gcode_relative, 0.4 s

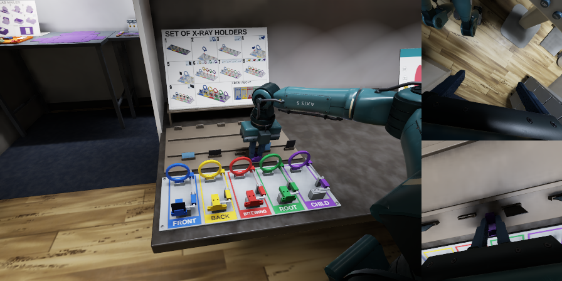R 478 -419 21, 0 0 -100, -35 -94 -1, 17. L 285 379 242, 0 0 -100, 0 100 0, 110. Base. Head -29 37. Camera 105 -42 464, 70 -39 -60, -48 -87 0

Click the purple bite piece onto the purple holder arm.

T1 G91 G1 X-9.6 Y-1.4 Z25.0 A0.0 B0.0 C0.0 S0.0
